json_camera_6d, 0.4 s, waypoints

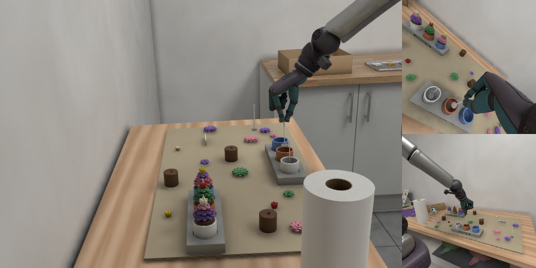R 234 -47 1247, 5 93 36, -100 5 1, 0, tips 15 38 125, 17 52 126, 6 44 72, -10 40 64, -22 39 59. Base. Camera 575, -5 -93 -36
{"arm": {"position": [0.234, -0.047, 1.247], "rotation": [0.007, 0.356, -0.935, -0.999, 0.051, 0.012], "gripper": 0.000, "thumb": [0.015, 0.038, 0.125], "index": [0.017, 0.052, 0.126], "middle": [0.006, 0.044, 0.072], "ring": [-0.010, 0.040, 0.064], "little": [-0.022, 0.039, 0.059]}, "base": [0.000, 0.000, 0.000]}

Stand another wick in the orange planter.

{"arm": {"position": [0.234, -0.040, 1.248], "rotation": [0.015, 0.353, -0.935, -0.998, 0.055, 0.005], "gripper": 0.001, "thumb": [0.015, 0.043, 0.125], "index": [0.017, 0.052, 0.125], "middle": [0.006, 0.044, 0.072], "ring": [-0.010, 0.040, 0.064], "little": [-0.021, 0.039, 0.059]}, "base": [0.000, 0.000, 0.000]}
